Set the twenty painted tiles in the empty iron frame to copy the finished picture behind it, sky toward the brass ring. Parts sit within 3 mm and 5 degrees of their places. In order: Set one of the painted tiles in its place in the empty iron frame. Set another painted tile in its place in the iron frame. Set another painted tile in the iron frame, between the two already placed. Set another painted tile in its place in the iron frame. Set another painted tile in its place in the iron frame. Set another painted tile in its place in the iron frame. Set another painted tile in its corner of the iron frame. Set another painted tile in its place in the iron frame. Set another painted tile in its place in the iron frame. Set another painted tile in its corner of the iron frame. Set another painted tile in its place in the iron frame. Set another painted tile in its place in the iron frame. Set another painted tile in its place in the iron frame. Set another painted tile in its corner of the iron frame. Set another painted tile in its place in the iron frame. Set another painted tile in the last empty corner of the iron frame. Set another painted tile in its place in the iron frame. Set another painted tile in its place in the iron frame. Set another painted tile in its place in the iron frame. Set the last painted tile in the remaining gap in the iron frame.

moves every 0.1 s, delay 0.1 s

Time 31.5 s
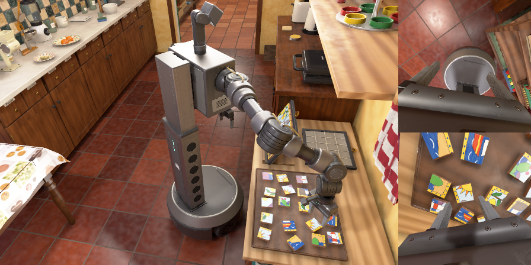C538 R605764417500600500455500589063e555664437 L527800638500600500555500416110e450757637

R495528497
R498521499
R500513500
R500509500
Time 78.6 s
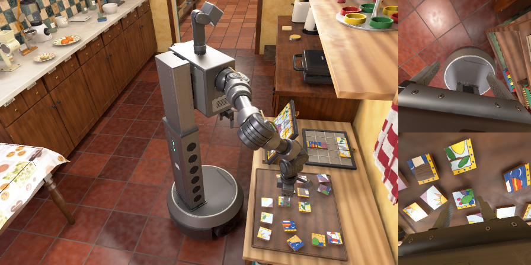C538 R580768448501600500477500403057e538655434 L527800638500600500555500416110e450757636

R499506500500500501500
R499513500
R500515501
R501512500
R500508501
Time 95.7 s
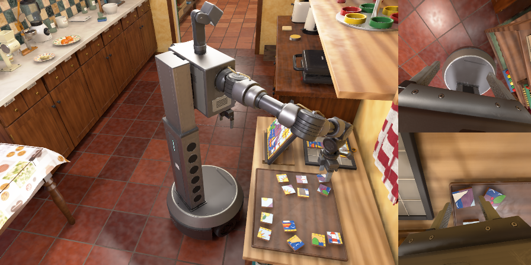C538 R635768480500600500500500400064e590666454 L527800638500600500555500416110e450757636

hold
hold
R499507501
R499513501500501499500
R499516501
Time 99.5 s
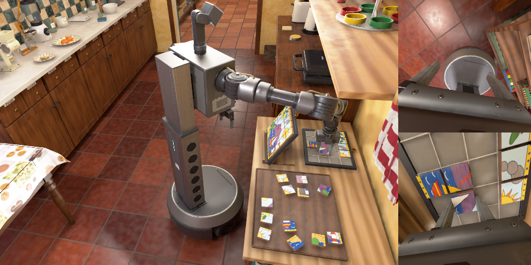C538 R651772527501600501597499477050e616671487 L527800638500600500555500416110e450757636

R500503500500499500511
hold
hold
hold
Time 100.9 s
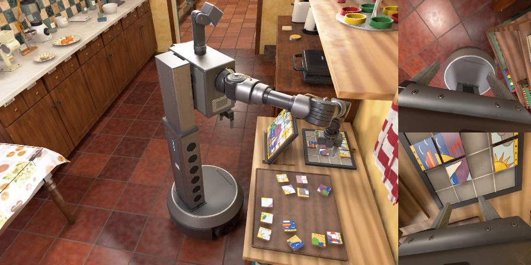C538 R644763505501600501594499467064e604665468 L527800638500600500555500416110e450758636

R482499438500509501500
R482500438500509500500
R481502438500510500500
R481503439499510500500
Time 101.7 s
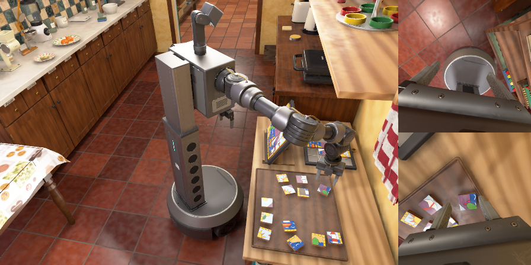C538 R631765464500600500584500445064e580666447 L527800638500600500555500416110e450758636

R497510492500506500500
R499507498499504500500
hold
hold
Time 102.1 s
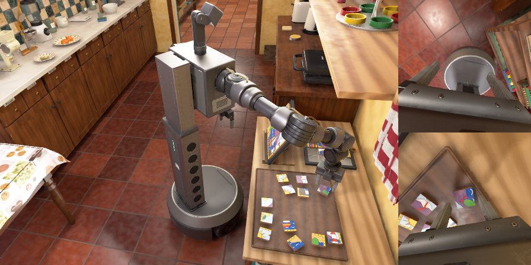C538 R630768463500600500580500440064e581666447 L527800638500600500555500416110e450758636

hold
R500506500500501500500
R500513500501502500500
R500516500
R500513500500501500483
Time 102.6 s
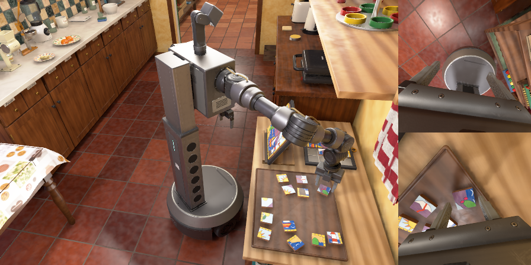C538 R630771462500600500579500438064e582667448 L527800638500600500555500416110e450758636

R500507500
R500503500500500500500
hold
R500501500500500500495
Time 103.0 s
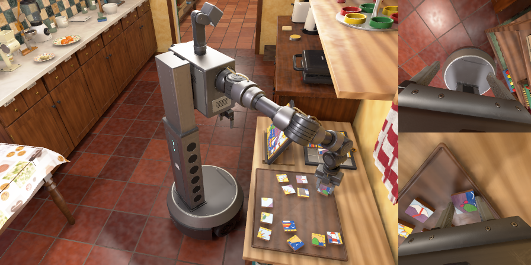C538 R630774462500600500579500438050e583667449 L527800638500600500555500416110e450758636

hold
hold
R500492500
R501483503500501500500
R504476514500508500500
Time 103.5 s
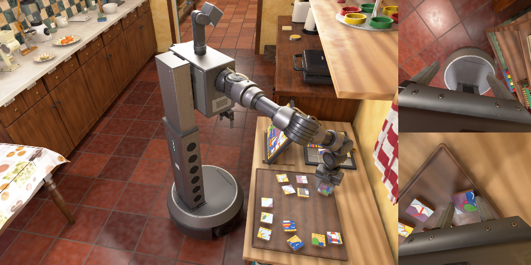C538 R630771463500600500578500438050e582667448 L527800638500600500555500416110e450758636

R507476528500516500500
R511482541500526500500
R512489546500533500500
R513495547500537500500
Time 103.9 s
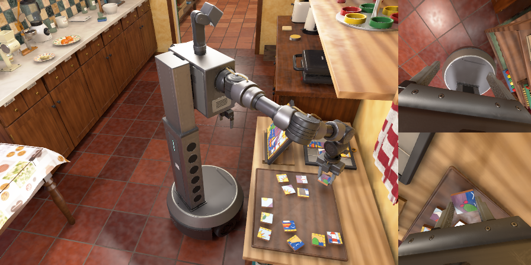C538 R634764476500600500557500418050e586666451 L527800638500600500555500416110e450758636

R512497547500539500500e528498522
R512498547500539500500e529497525
R512498547501539500500e530496527
R512500547500538500500
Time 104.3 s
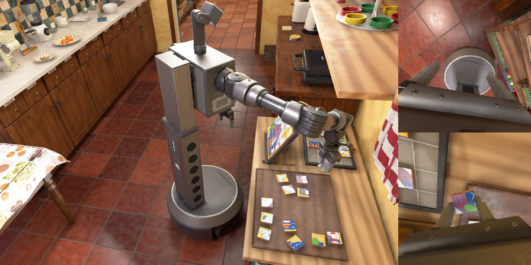C538 R639763493500600500509500400050e597665460 L527800638500600500555500416110e450757636

R512500547500538500500
R512500547500539500500
R513499547501539500500
R513499548500539500500
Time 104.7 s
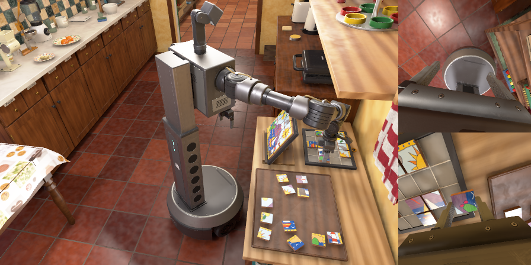C538 R645764511500600500460500408050e607666472 L527800638500600500555500416110e450756637

R513500548500539500500
R512500548500539500500e522502539
R512500546500539500500
R512500547500539500500
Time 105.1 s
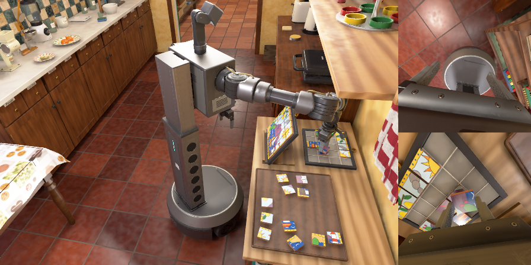C538 R650764529500600500420500439050e616667486 L527800638500600500555500416110e450757637

R512501547500539500500
R513502547500539500500
R512504545500538500500
R510506537500536500500
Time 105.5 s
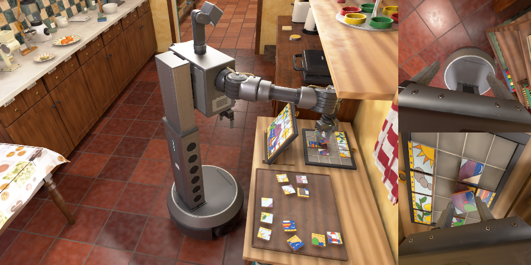C538 R655765546500600500401500486050e622671502 L527800638500600500555500416110e450757636

R506508527500532499500
R504508514500524499500
R501509505500517500500
R501506500
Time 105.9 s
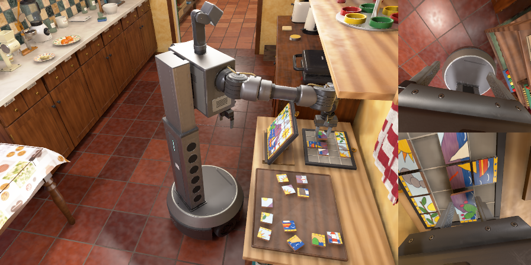C538 R657768553500600500403500522050e624674510 L527800638500600500555500416110e450757636

R500504499500503500500
R500501500
hold
hold
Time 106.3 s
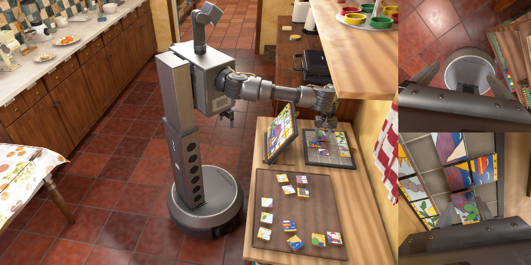C538 R657769553500600500403500523050e623675510 L527800638500600500555500416110e450757636

hold
R499504500500501500500e501499502
R499508499500501499500
R499510500
R499508499
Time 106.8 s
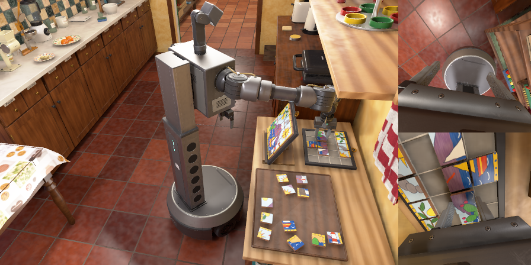C538 R657771553501600500403501524050e623676510 L527800638500600500555500416110e450757636

R500506500
R500503500500500500511
hold
hold
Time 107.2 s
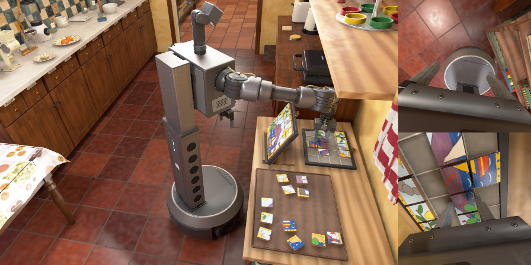C538 R657773553501600500403501524061e623677510 L527800638500600500555500416110e450757636

hold
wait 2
R500491500
R498483498
R491476488500499500500
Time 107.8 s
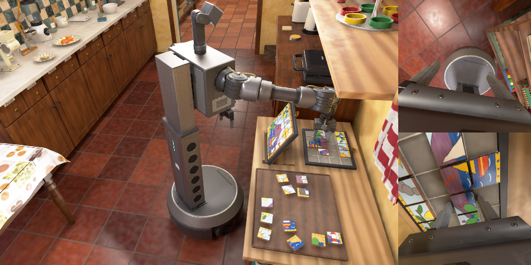C538 R657771553501600500403501524061e623675509 L527800638500600500555500416110e450757636

R481477473500498500500
R474482455500497500500
R472488442500496500500
R474494433500496501500
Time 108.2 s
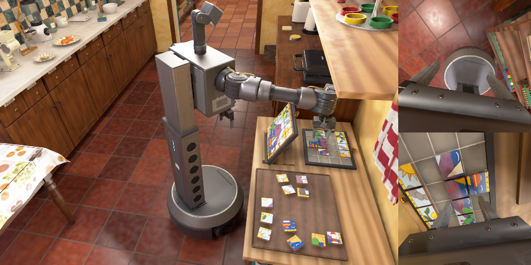C538 R649763542501600500402501521061e618671492 L527800638500600500555500416110e450757636

R477497431500496501500
R479499431500496501500
R479500431500496500500
R476500431500496500500
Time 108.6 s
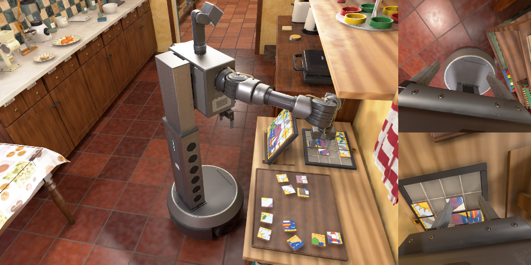C538 R640762516501600500401501516061e605669469 L527800638500600500555500416110e450757636

R472500433500496500500
R464499439500495500500
R456500445500495500500
R446500457500496501500e448491462 Le499500500
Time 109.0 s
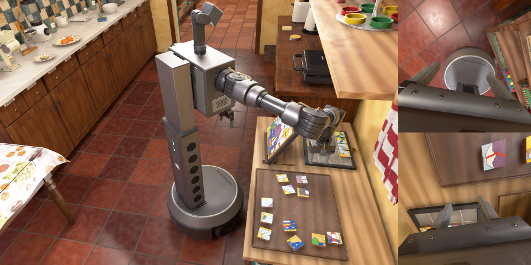C538 R628762492501600500400501510061e587665451 L527800638500600500555500416110e450757636

R437500468499496501500
R432502484500496500500
R430503493500496500500
R440505502500496501500
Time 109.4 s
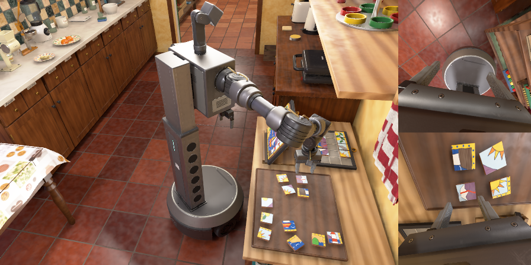C538 R604763481501600500400501504061e568662441 L527800638500600500555500416110e450757636

R452507505500496501500e481498492
R469510505500496501500
R482511503500496500500
R492509502
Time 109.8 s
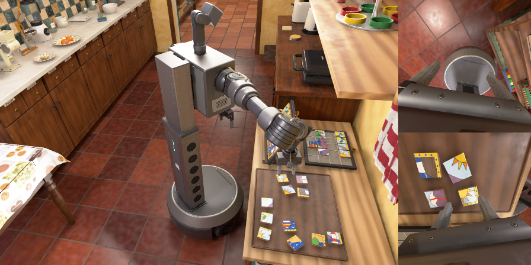C538 R587766483501600499400501499061e563661439 L527800638500600500555500416110e450758636

R497507501500498500500
hold
hold
R500500500
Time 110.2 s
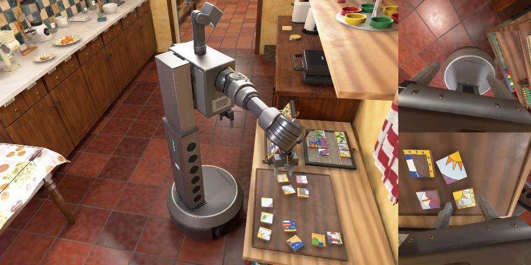C538 R586768483500600499400500497061e564662439 L527800638500600500555500416110e450758636

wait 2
R500507500501500501500
R500513500
R500516500
R500512500500500500486
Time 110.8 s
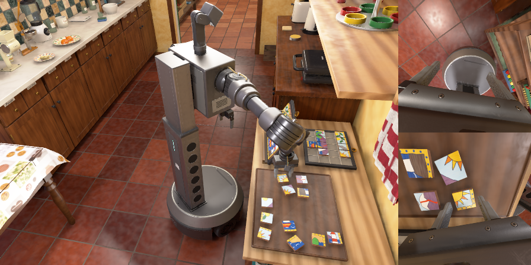C538 R586771483500600500400500497061e566662440 L527800638500600500555500416110e450758636

R500508500
hold
R500501501
R500500501500500500495
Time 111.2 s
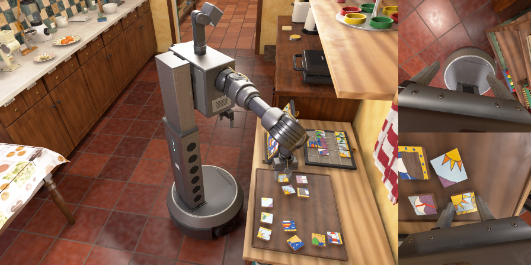C538 R586774483500600500400500497050e568663441 L527800638500600500555500416110e450758636

hold
hold
hold
R500492500
R502483499500499500500
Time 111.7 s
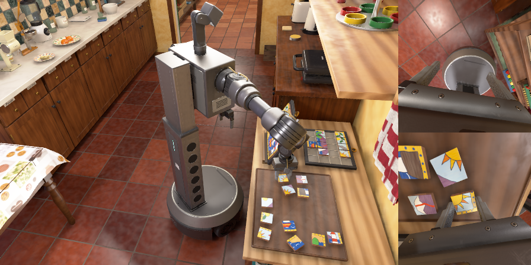C538 R586774484499600500400499497050e568663441 L527800638500600500555500416110e450758636

R514476498500492500500
R528476497500483500500
R541482498500472500500
R547489498500464500500
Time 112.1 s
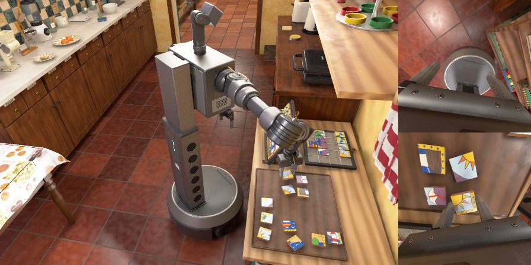C538 R594765482499600500403500477050e567661440 L527800638500600500555500416110e450758636

R550495500500460500500
R549497501500459499500
R549498503500459499500
R548498505499459499500
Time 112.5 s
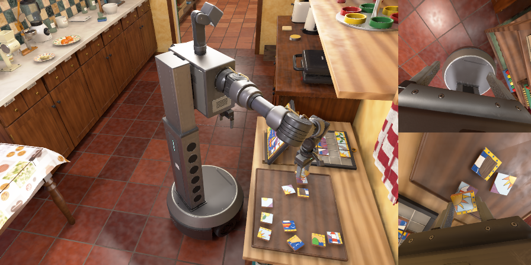C538 R613764482499600501428500431050e577663445 L527800638500600500555500416110e450758636

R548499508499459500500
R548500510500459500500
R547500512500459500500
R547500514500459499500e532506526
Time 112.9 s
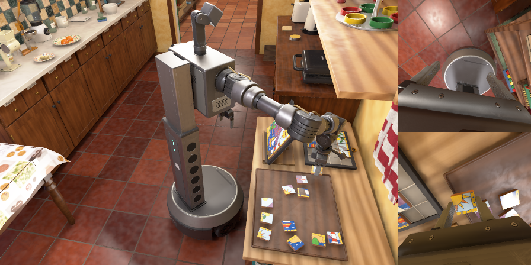C538 R631764485499600500473500404050e589666453 L527800638500600500555500416110e450758636

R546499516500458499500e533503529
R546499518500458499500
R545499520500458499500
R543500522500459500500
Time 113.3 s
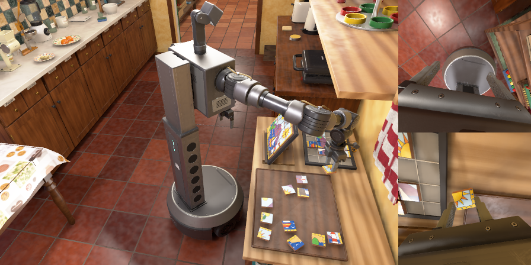C538 R649763491499600500527500404045e602668465 L527800638500600500555500416110e450757636

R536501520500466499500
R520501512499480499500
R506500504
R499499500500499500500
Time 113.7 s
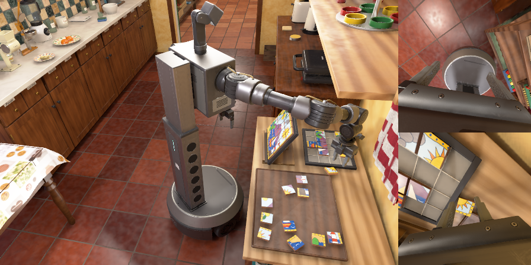C538 R659764496500600499555499417045e609669474 L527800638500600500555500416110e450757636

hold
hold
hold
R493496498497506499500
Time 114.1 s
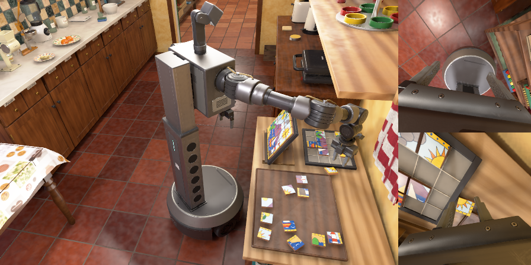C538 R658764496500600500555500417045e608669474 L527800638500600500555500416110e450757636

R486494495494513499500
R480496493491521498500
R480502493489526499517
R484509494487529500500
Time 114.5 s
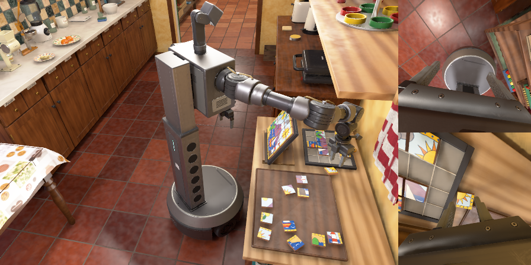C538 R652763494500599490534490407045e607668471 L527800638500600500555500416110e450757636

R491513496487529501500
R496512499491520501500
R498508500
hold
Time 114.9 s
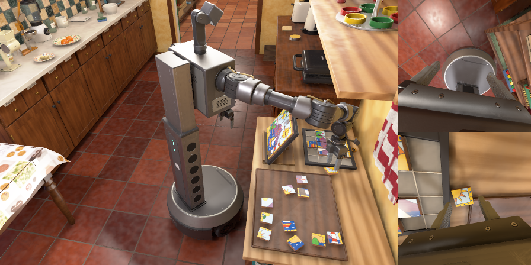C538 R650767494494597478508479403062e611671477 L527800638500600500555500416110e450757636

hold
R500500500
hold
hold
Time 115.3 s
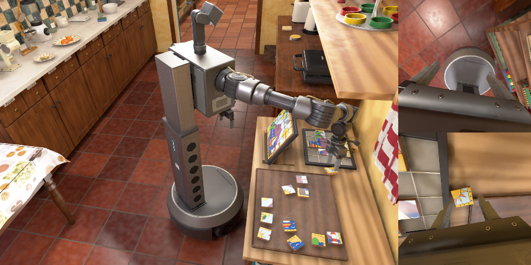C538 R650767493494597478508479403062e611671477 L527800638500600500555500416110e450757636

R500508499499499499500
R500516498
R500520498
R501516499499500499500
